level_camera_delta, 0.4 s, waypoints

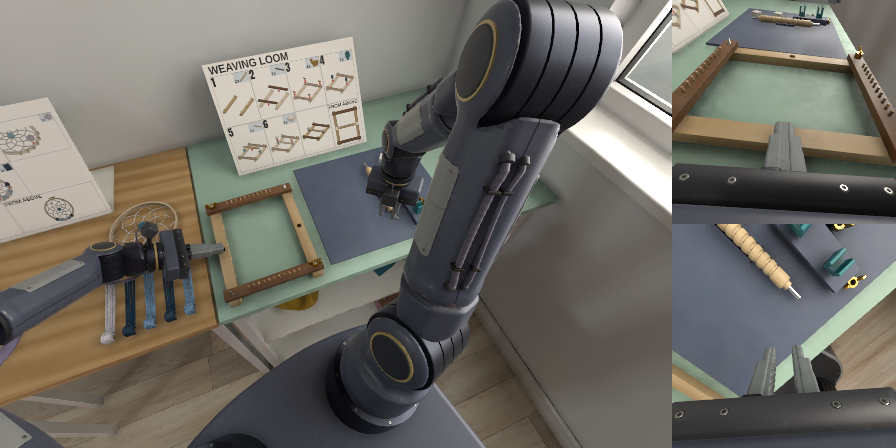R 124 605 444, -1 100 0, 94 1 -34, 17. L -292 672 381, 83 41 38, 42 1 -91, 0. Base. Head -35 56. Camera 703, 0 83 56, 100 0 0

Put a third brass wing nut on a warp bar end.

R562503538501436500500 L496515498497499504500 B500500500 E500500
